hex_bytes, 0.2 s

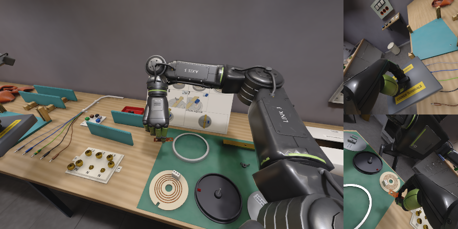R -28 337 333, 0 100 0, 0 0 -100, 2, tips 15 35 124, 16 58 125, 7 45 63, -10 42 56, -22 42 51. L -542 276 315, 0 100 -1, 99 0 16, 9, tips 16 -35 124, 24 -59 125, 7 -59 125, -10 -43 56, -22 -41 51. Base. Head -32 36. Camera 1322, 0 59 81, 100 0 0

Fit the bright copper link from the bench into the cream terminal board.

5B38B58008007FF4EAFFF8008008008008008008008008008008008008008008007FF7F8801800800800FFF800800800800800800800800800800800800800800800800800800800800
